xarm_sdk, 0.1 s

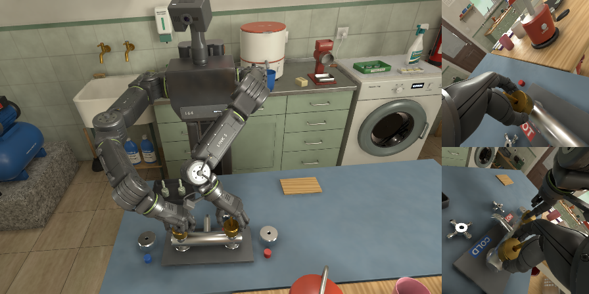R 617 -73 94, 0 0 -100, -7 100 0, 41, tips 12 11 105, 20 65 106, 5 65 106, -8 34 55, -18 33 50. L 620 76 94, 0 0 -100, -32 -95 0, 41, tips 12 -12 105, 20 -65 105, 5 -66 105, -8 -34 55, -18 -33 50. Base. Camera 1136 67 735, -82 -1 -57, 3 100 -6
right.set_servo_cartesian([617.3, -73.0, 93.6, -179.9, 0.2, -175.9])
right.set_gripper_position(431)
right.move_thumb(11.9, 11.3, 104.8)
right.move_index(20.0, 65.0, 105.5)
right.move_middle(5.2, 64.5, 105.9)
right.move_ring(-8.4, 33.8, 55.4)
right.move_little(-18.1, 33.2, 49.7)
left.set_servo_cartesian([619.6, 76.3, 94.0, -179.9, -0.1, -18.9])
left.set_gripper_position(434)
left.move_thumb(12.5, -11.9, 104.6)
left.move_index(19.8, -65.5, 105.5)
left.move_middle(5.2, -65.8, 105.4)
left.move_ring(-8.0, -33.7, 55.0)
left.move_little(-18.1, -32.6, 49.5)
base.move(0.0, 0.0, 0.0)

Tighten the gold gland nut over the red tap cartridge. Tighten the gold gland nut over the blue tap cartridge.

right.set_servo_cartesian([618.0, -72.1, 92.8, -179.7, 0.1, -176.9])
right.set_gripper_position(276)
right.move_thumb(12.9, 17.6, 103.3)
right.move_index(19.5, 61.9, 104.5)
right.move_middle(5.2, 60.5, 104.4)
right.move_ring(-8.4, 33.8, 55.3)
right.move_little(-17.5, 33.2, 49.1)
left.set_servo_cartesian([619.6, 77.0, 93.2, -179.9, -0.1, -19.9])
left.set_gripper_position(275)
left.move_thumb(13.0, -19.7, 103.6)
left.move_index(19.7, -62.4, 105.4)
left.move_middle(5.3, -62.8, 105.3)
left.move_little(-17.5, -32.4, 48.8)
base.move(0.1, 0.0, 0.0)
